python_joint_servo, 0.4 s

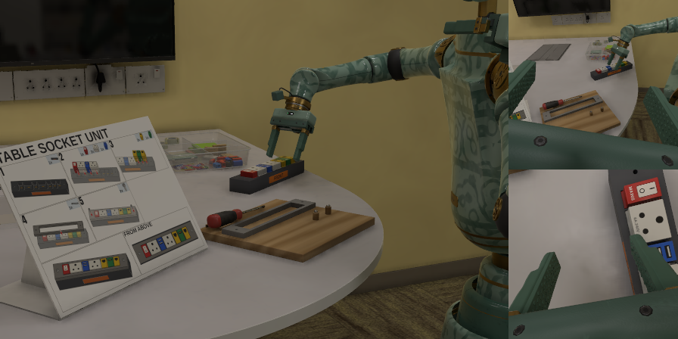R joints 71 76 -68 100 -98 67 -58, 524 -359 92, 28 43 -86, 84 -55 0, 72. L joints 33 47 79 140 -77 117 -42, 220 306 445, 53 -85 -7, -82 -48 -30, 110. Torso joints 229. Base. Camera 608 1715 545, 0 -97 -23, -100 0 0
right.servo_j([1.239, 1.322, -1.184, 1.753, -1.710, 1.176, -1.018])
right.gripper.move(0.072)
left.servo_j([0.581, 0.813, 1.377, 2.439, -1.339, 2.040, -0.734])
left.gripper.move(0.110)
torso.move(0.229)
base.move(0.000, 0.000, 0.000)

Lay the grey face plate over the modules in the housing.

right.servo_j([1.300, 1.140, -1.241, 1.895, -1.966, 1.159, -0.622])
left.servo_j([0.580, 0.810, 1.378, 2.440, -1.340, 2.042, -0.736])
